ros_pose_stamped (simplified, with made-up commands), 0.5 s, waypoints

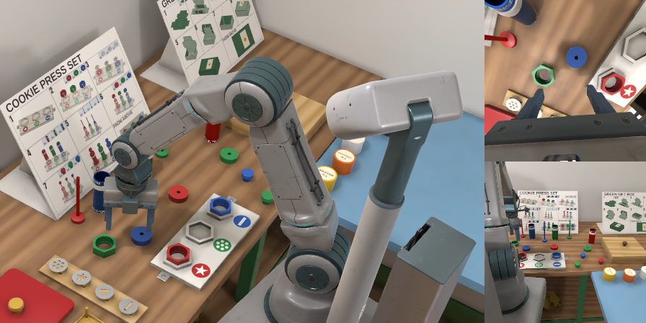R 465 98 95, 0 -1 -100, -75 -67 0, 76. Base. Camera -344 1019 1367, 39 -65 -65, -78 -61 13
pose: {position: {x: 0.4653, y: 0.0982, z: 0.0947}, orientation: {x: 0.912, y: -0.409, z: 0.002, w: 0.002}}
gripper: {position: 0.0761}
base: {forward: 0.0000, left: 0.0000, turn_left: 0.000}

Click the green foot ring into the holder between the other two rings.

pose: {position: {x: 0.5118, y: 0.1239, z: 0.0684}, orientation: {x: 0.917, y: -0.400, z: 0.002, w: -0.001}}
